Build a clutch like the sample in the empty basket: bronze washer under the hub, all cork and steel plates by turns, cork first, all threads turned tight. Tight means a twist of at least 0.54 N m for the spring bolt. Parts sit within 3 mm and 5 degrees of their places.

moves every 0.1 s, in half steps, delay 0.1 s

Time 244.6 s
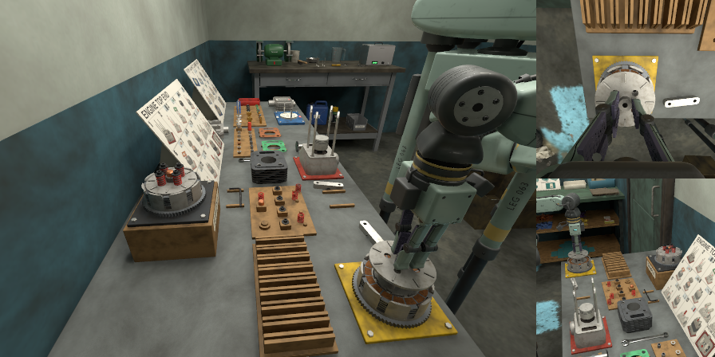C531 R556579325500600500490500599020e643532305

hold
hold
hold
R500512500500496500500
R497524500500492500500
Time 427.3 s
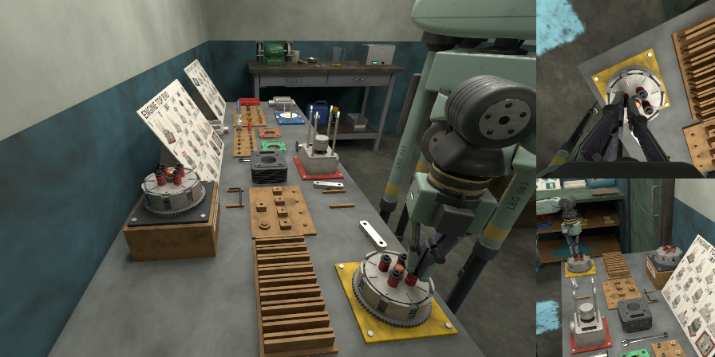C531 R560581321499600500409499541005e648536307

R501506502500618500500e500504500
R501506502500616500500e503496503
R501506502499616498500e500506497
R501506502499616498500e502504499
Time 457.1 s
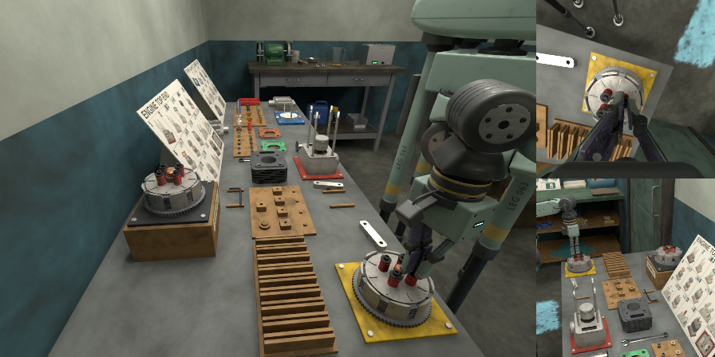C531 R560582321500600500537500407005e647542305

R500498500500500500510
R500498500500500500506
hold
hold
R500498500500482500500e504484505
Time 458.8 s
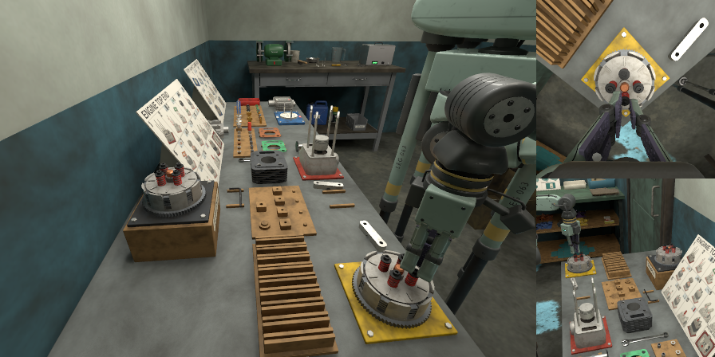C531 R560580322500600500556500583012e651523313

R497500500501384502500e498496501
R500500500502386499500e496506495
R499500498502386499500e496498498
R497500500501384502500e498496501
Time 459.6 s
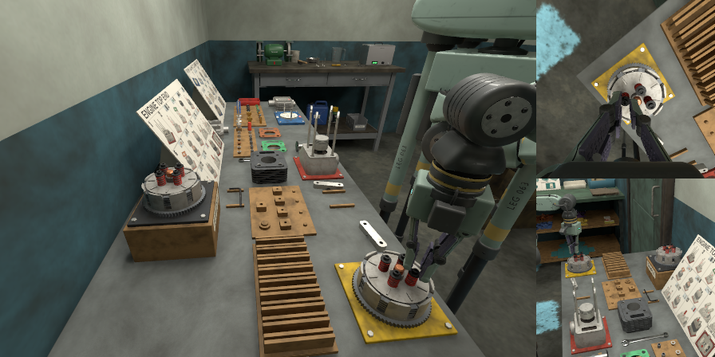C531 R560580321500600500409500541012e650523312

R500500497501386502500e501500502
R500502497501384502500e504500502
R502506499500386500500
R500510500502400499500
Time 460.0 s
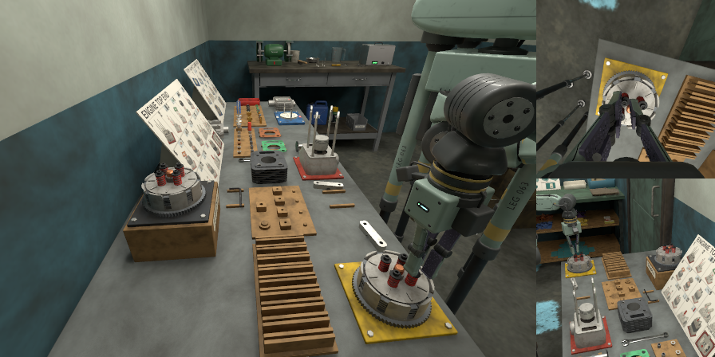C531 R560580321500600500410499457012e650523312

R500506500500444500500
hold
hold
R500500500500500500488
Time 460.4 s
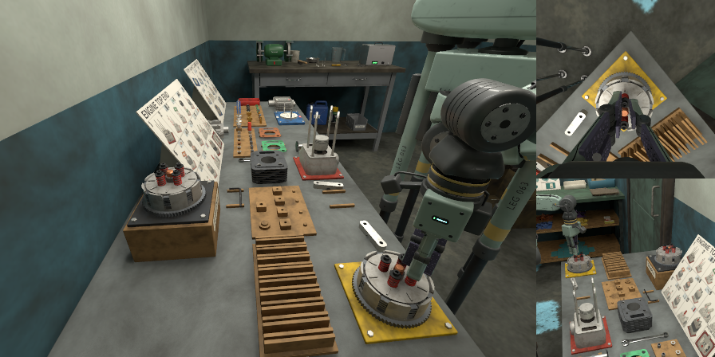C531 R560582321500600500439500421012e650518315

hold
hold
hold
hold
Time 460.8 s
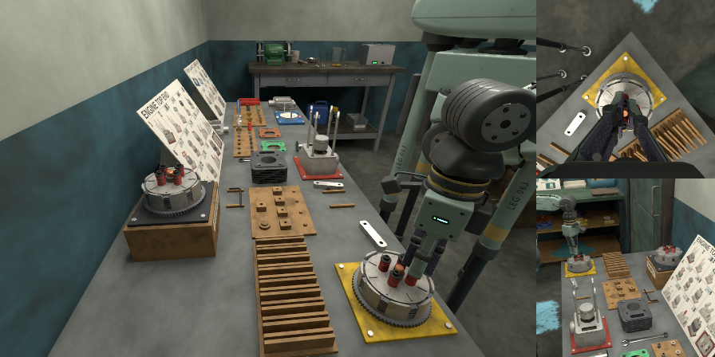C531 R560582321500600500439500421006e650518315

hold
R500500500501504502500
R500500500500538500500
R500500500500580500500
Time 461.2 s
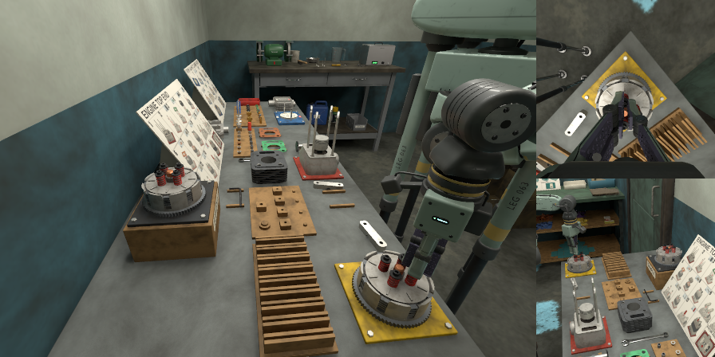C531 R560582321500600500438500422005e650519314

R498500501500602500500
R500500503500604500500
R500500503500606500500e490548479
R501500502500606500500
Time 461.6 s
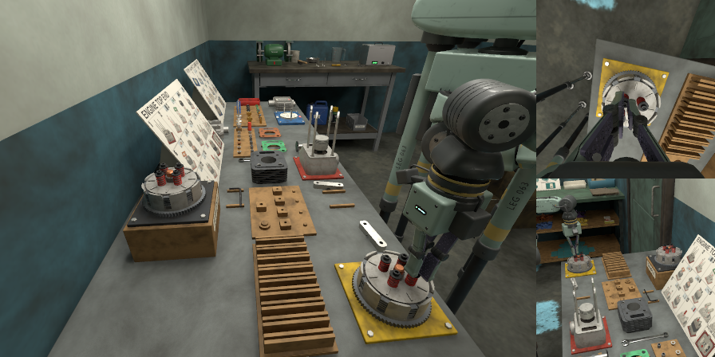C531 R560582321500600500402500479005e649530309

R501500502500608500500e495524491
R501500502500606500500e497508497
R501500502497606500500e498496501
R501500502497608500500e499504498
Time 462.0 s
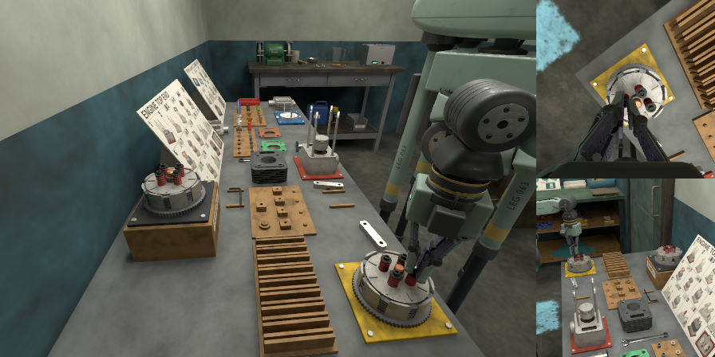C531 R560582321500600501417499556005e648536307

R501500502500608500500e501498502
R500500500500608500500e500502500
R502500499500606500500e501498502
R502500499500610500500e502506499
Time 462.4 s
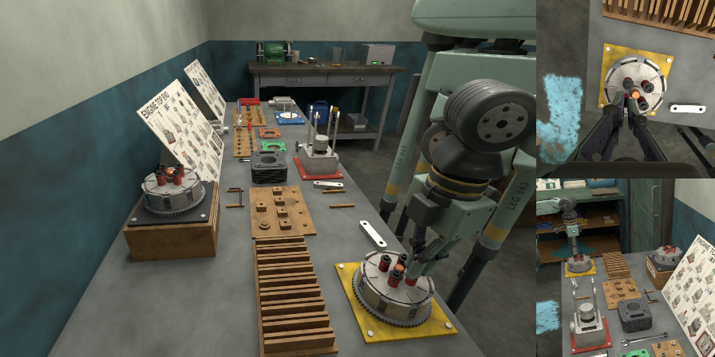C531 R560582322500600500483500598005e648536307

R502500499498606501500e500498503
R502500499498606501500e500504500
R502500499498608501500e500498503
R502500499497606500500e500500500
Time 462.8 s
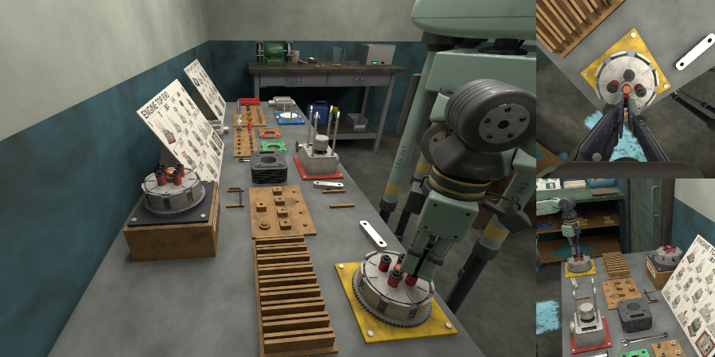C531 R560582322500600500560500580005e648537307

R502500499497606500500e503492503
R500500500500606500500e500500500
R499500498500608500500e501496502
R499500498500608500500e499504498
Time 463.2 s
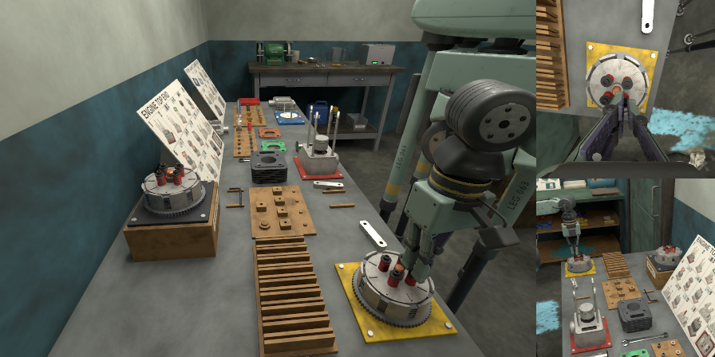C531 R560582321500600500599500512005e649537307

R499500498500608500500e503498500
R499500498498604501500e499506498
R500500500498570501500
R500500500500528500500
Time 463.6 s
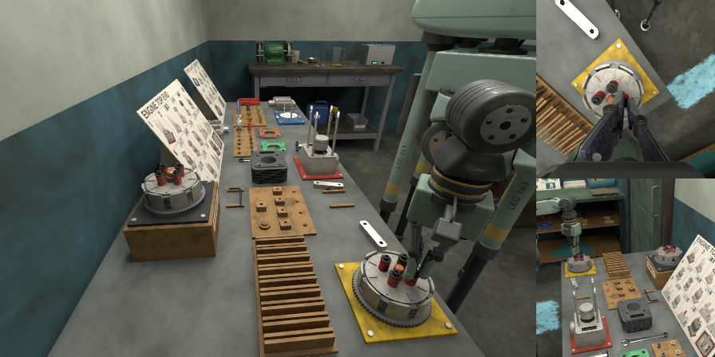C531 R560582321500600500578500437005e648537307

R500500500500506500500
hold
R500500500500500500510
R500500500500500500507
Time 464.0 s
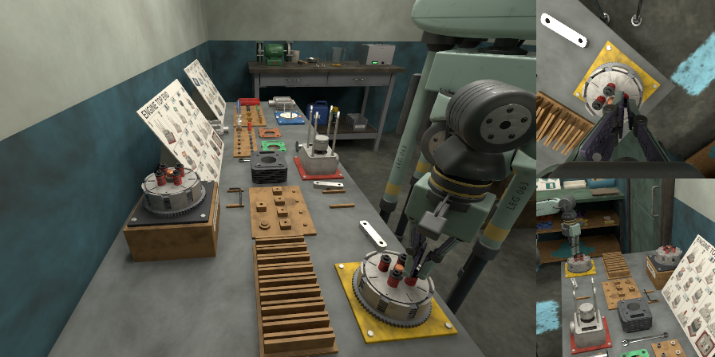C531 R560582321499600500569500428005e648538306

hold
hold
R498500501
R486486517
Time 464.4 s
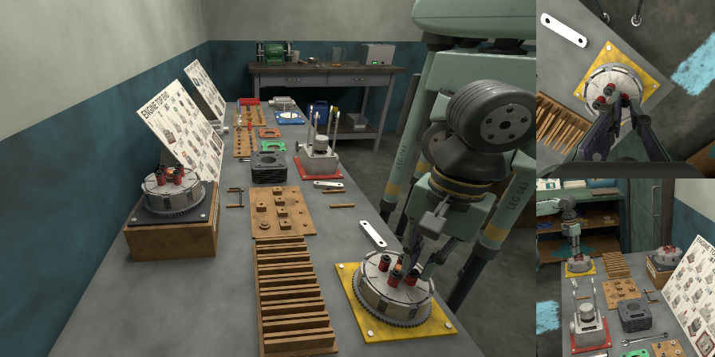C531 R560582321499600500569500428013e648538306

R470470536500498500500
R452472555501462502500e447442490
R440484568502416506500e443418501
R439492573504394507500e443410510
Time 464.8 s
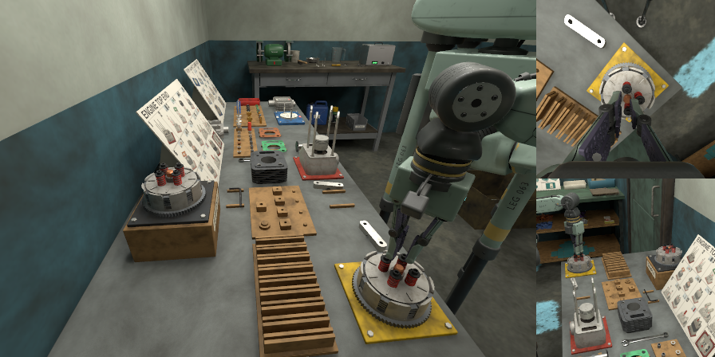C531 R554577328499600500577501437013e641531304

R436492576505386509500e439404518
R435494574508384509500e437404528
R435494574509384511500e436404539
R438494572511390509500e431432530
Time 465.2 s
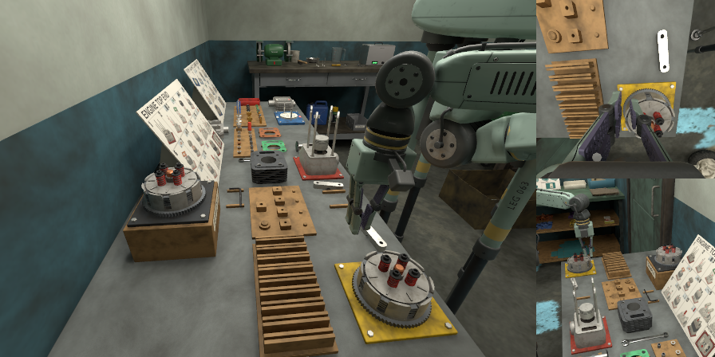C531 R540576344494600499599506514013e627510308

R441494569511392509500e423472508
R441498566513396510500e415498494
R440500565515398511500e413506493
R438502566516398510500e409506499
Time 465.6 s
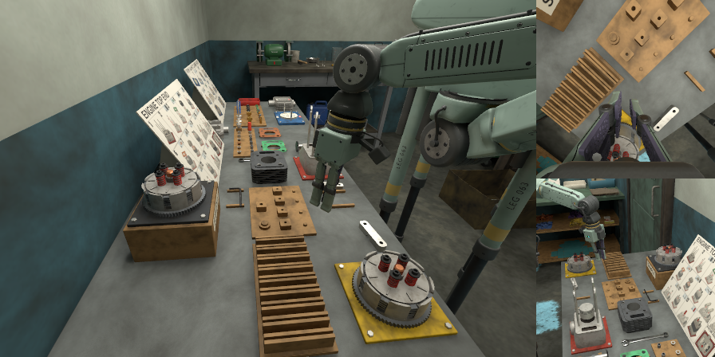C531 R527575359488599499557508582013e609501312

R438506569518394508500e405506506
R438510566518394508500e405506513
R437512568519392510500e406508520
R434514570522390510500e405512524
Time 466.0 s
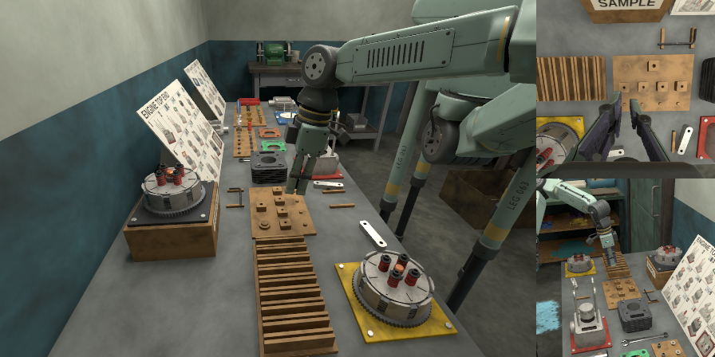C531 R513576374483599498482499598013e588502313

R437514568523394512500e401540514
R438512563523396512500e392578503
R437514562526394509500e383610505
R440520559526398509500e397602518
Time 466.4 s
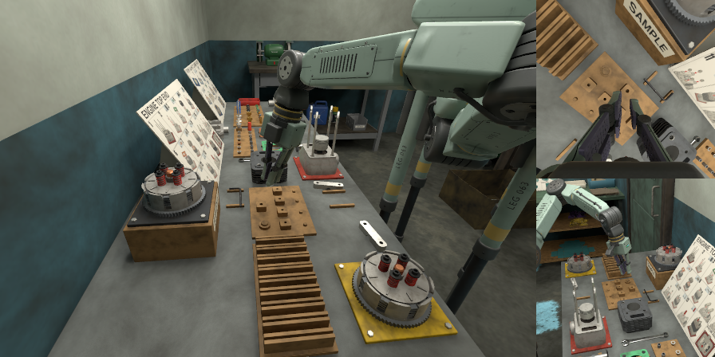C531 R499579388477597498418482554013e565511316

R448524553521420509500e424558531
R456526541514446507500
R469532522507474505500
R482536507
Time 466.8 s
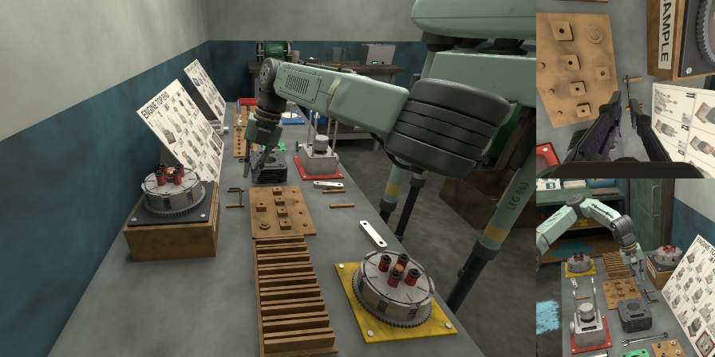C531 R487584400473596497404473495013e547525322

R493524498
hold
hold
hold
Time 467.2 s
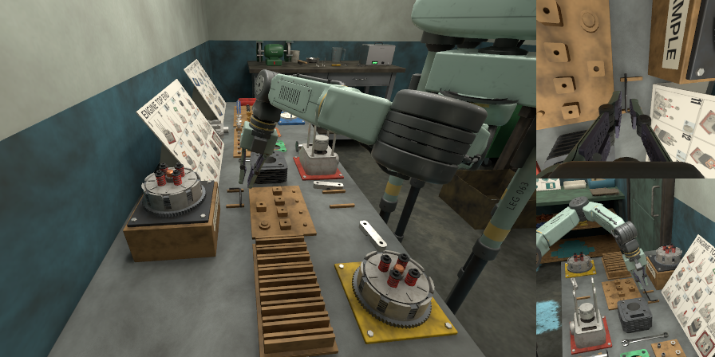C531 R485589401472596498404472492013e545527323

R492524499500498500500
R485546497500496500500
R485548497
R490538498e494514500
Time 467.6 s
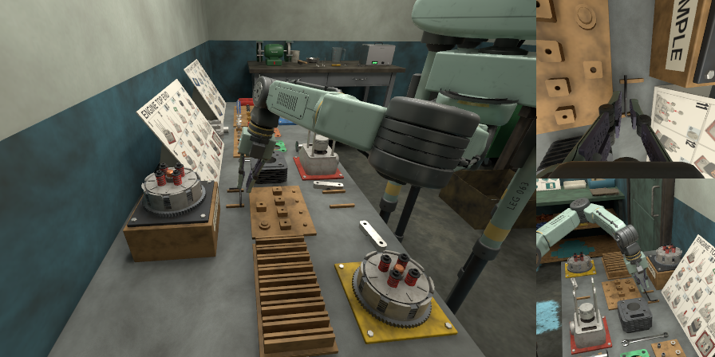C531 R483594400472596497404472491013e544530323

R493532498e496510501
R493526498e496512501
R494516500e497508500
hold
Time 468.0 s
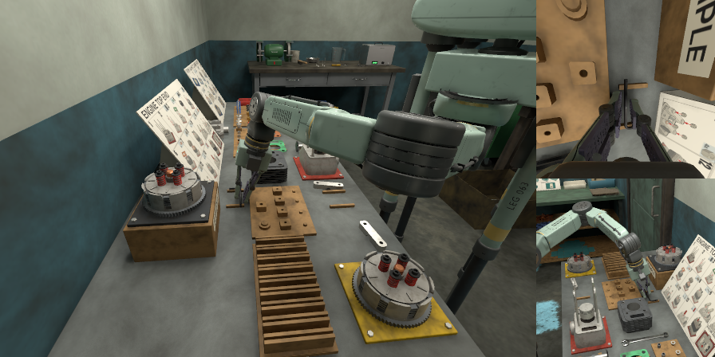C531 R481601400472596497404472490013e543533323

hold
hold
R500500500502500499487
hold
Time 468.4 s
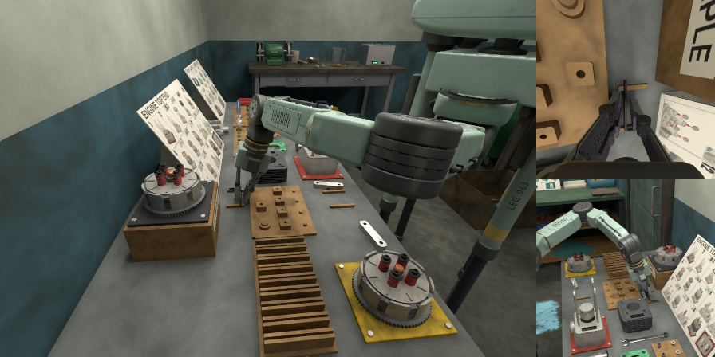C531 R481602400472596497404472490013e542534323

hold
hold
hold
hold
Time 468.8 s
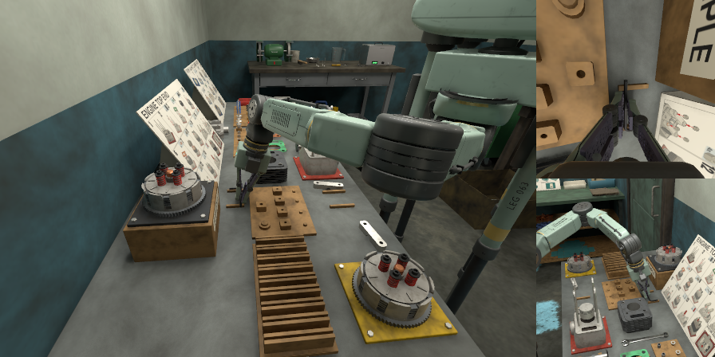C531 R481602400473596498404473490005e543534323

R500494500
R507460499
R516422497
R532400485e535448486
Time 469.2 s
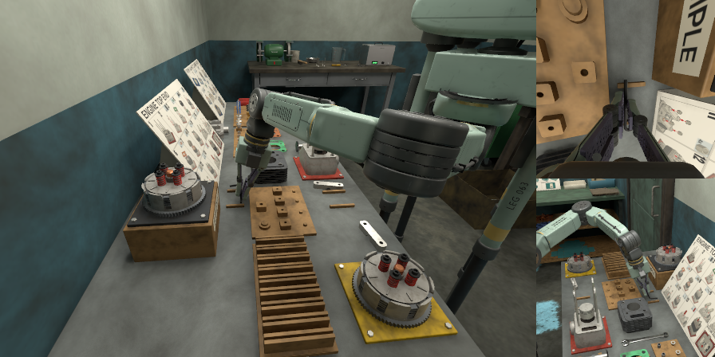C531 R482596400473596498404473490005e543532323

R545400469498506501500
R554422449494544508500
R560448432488584513500
R562464425484602519500e620548413
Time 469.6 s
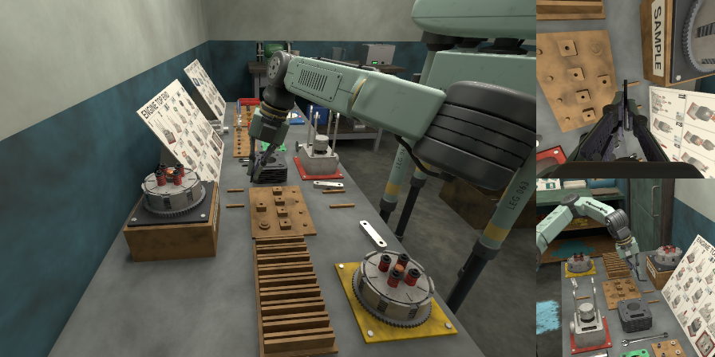C531 R492577392468595501406468512005e555525316

R564466427481604521500
R563466430478600527500
R562470428476596531500
R564474427473596533500
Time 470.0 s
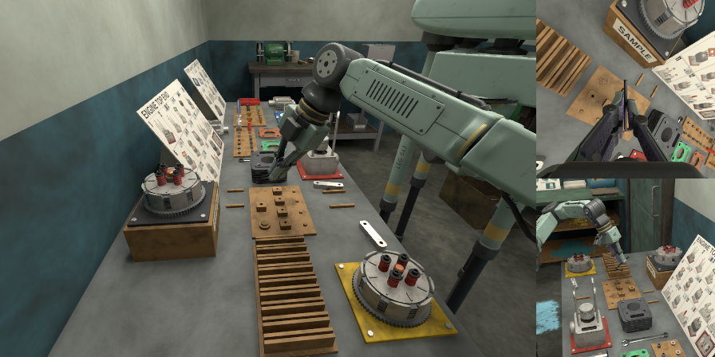C531 R506569376457589516449461576005e581538299

R565476431472592535500e612604483
R567480434470590539500e609608498
R570486434468586543500
R572492436465584546500
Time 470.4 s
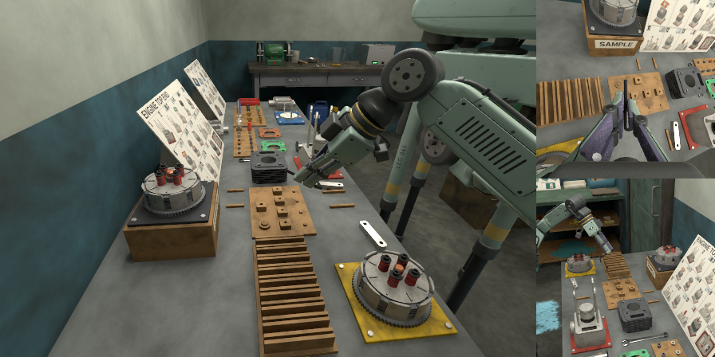C531 R521564361449581531520476595005e607562295

R573496437464582550500
R577500436460582555500
R580502437459580556500
R581502435456578562500e531604563
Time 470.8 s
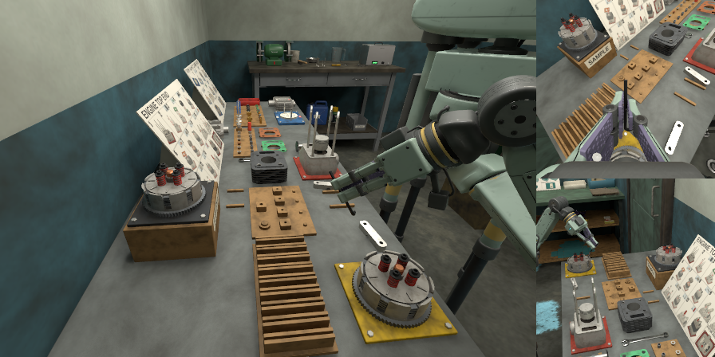C531 R537563348442569543572520566005e624590304

R578502438455574565500e517586559
R571502444454568566500e500570552
R565504450452566570500e514552546
R553510457455558568500e541528539
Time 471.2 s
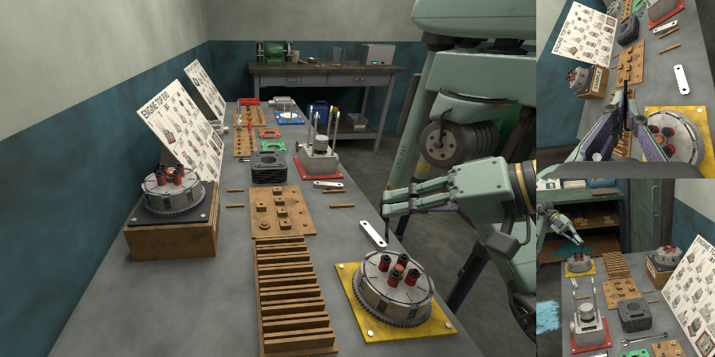C531 R554563335436555554570571510005e628610317

R542514466458552565500e554518538
R529520478471536549500e547512533
R517528486484516524500e539508530
R508532493e532506525
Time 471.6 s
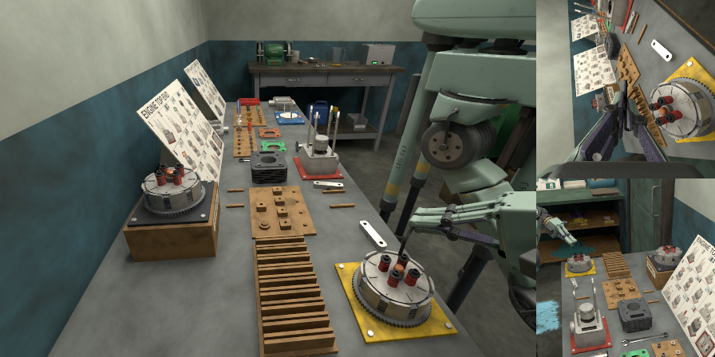C531 R562567329435543563532590471005e637615326

R503534497e528506523
R500526500e520504517
R500512500
hold
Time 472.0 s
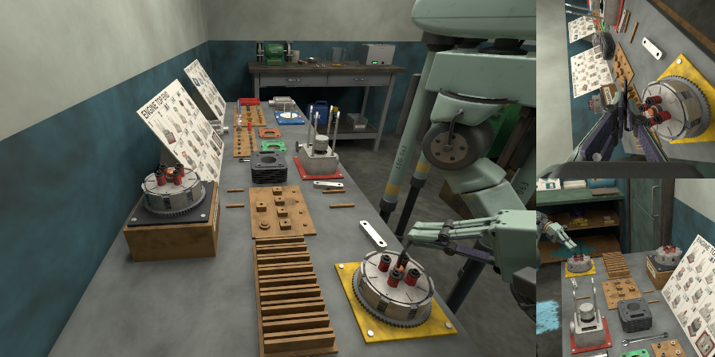C531 R563573328435543562532590470005e643617331

hold
hold
R500508500e505500503
R502514499500502500500e511500506
R502514499e514498507
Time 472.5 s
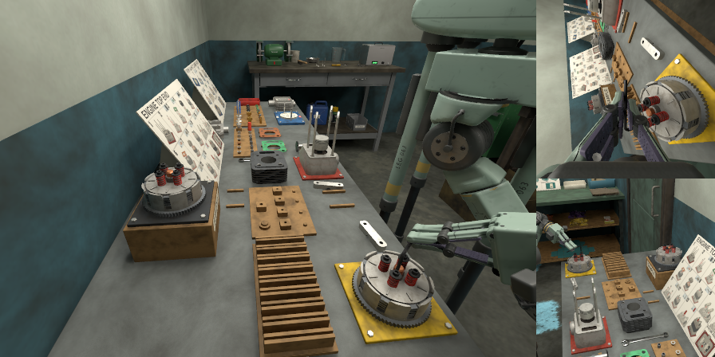C531 R563575328435544562532590470005e643617331

R500512500e514496507
hold
hold
R500500500
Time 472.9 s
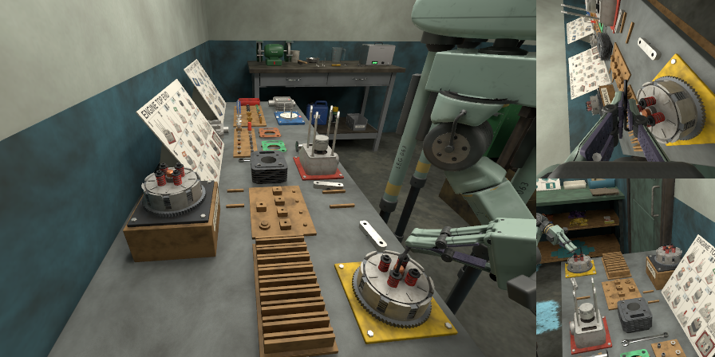C531 R563577328435544563532590470005e646616333

hold
R500500500500502500500
R502500496500510500500e511482488
R503500492500518500500e520464477
R505500490500522500500e521458472
R505500490500522500500e516458470
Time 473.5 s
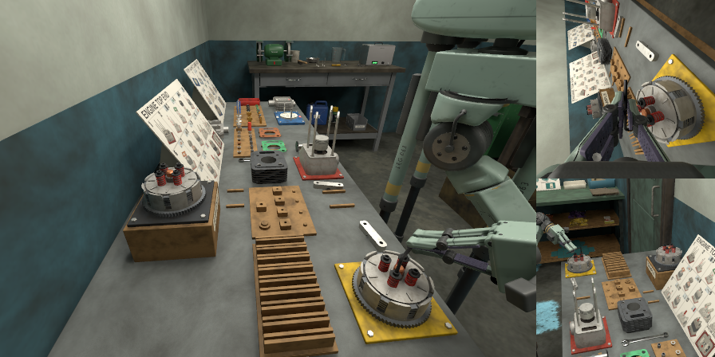C531 R563577327440544567529590468005e648612330

R503500492499520498500e504466470
R503500492499522498500e489476472
R504500489500522500500e482482473
R505500488500524500500e481482472
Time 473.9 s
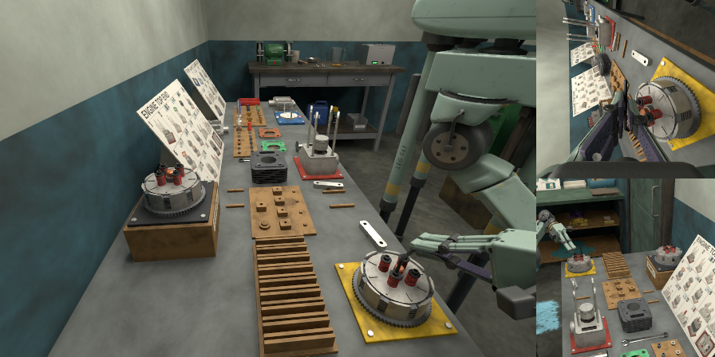C531 R564577325452544576524590463005e649605324

R502500487498524501500e478482471
R502500487498524501500e477482473
R501500486498522501500e478480474
R501500486498520501500e488470474
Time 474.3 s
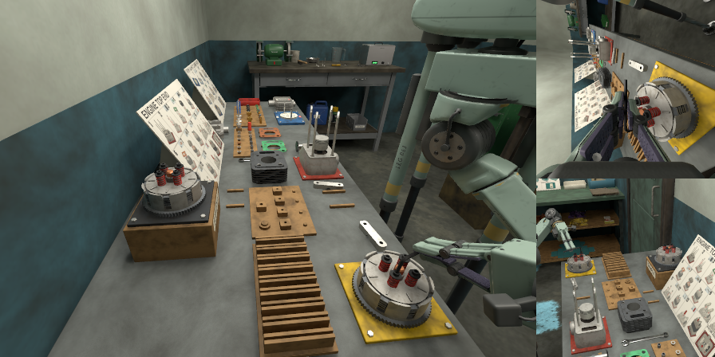C531 R565577323466544583518590460005e644601318

R501500489498514501500e498476483
hold
hold
R501500489500508503500e502476487
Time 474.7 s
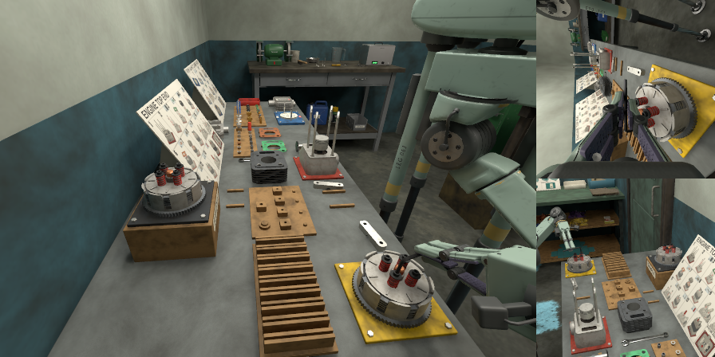C531 R565577322474544586514590458005e643597315

R501500486500516503500e507454478
R501500489498512501500e504464483
hold
hold
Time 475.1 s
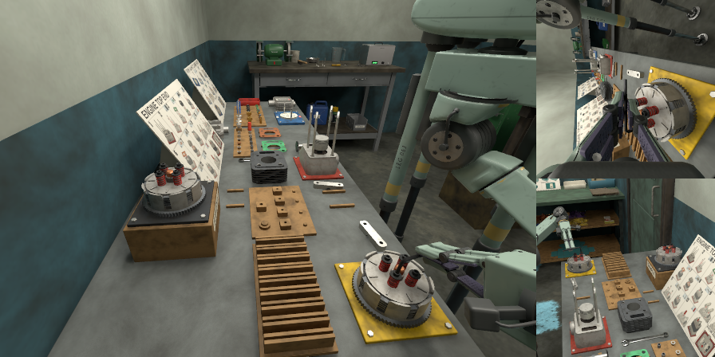C531 R565577321480543588511590458005e644591312

hold
R500498497498494504500
R500498503497486503500
R501498504498484501500
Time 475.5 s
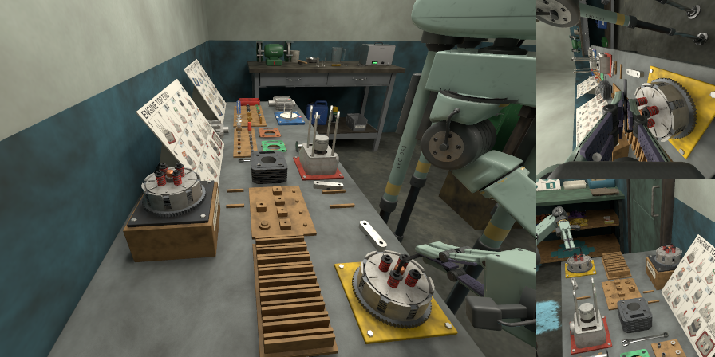C531 R565577321477544587512590458005e645592312

R498500504500488503500
R500500503500492503500
R500498500
hold
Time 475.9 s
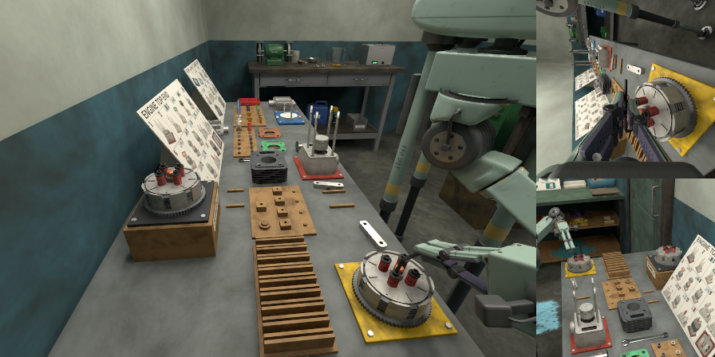C531 R565577322471544585515590458005e648594315

hold
R500486500e505490496
R501476502501498502500e506484495
R506476510500490503500e518494508
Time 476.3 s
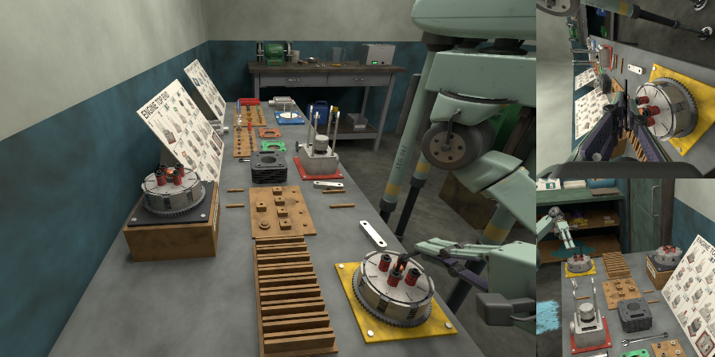C531 R565576322471545584516589458005e648593315

R511476522501482504500e533510527
R515484529501476504500e544520542
R517488533504474505500e546526550
R516494534501472502500e545528556
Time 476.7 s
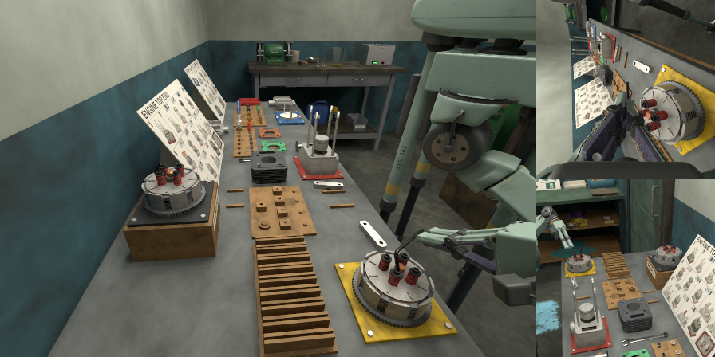C531 R567572327458545579522589461000e655593320

R512500532501470502500e542528559
R508500525501476502500
hold
hold
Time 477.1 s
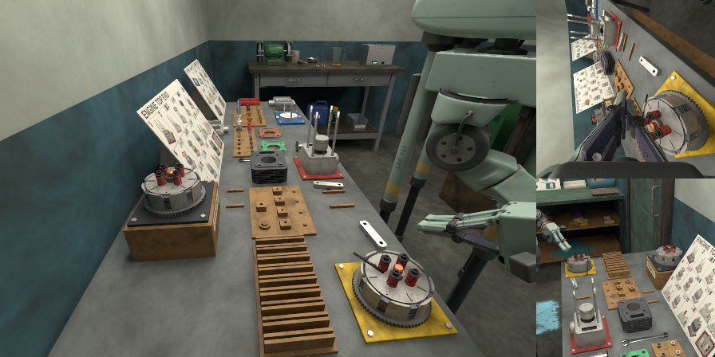C531 R569572333443544569528590466000e663599331

R500500500500500500500
hold
R500500500
hold
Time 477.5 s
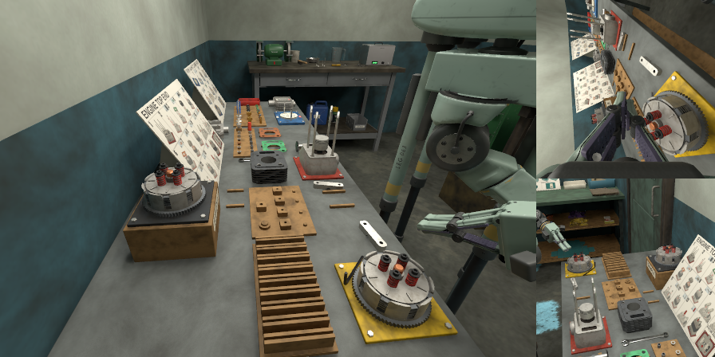C531 R569572333443544569528590466000e664599332

hold
hold
hold
hold
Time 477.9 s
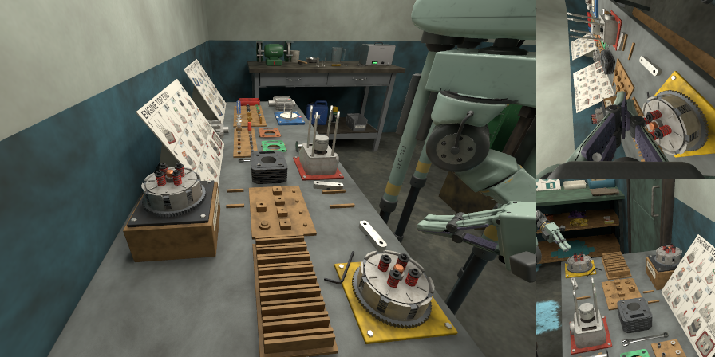C531 R569572333443544569528590466000e664599332

hold
hold
hold
hold
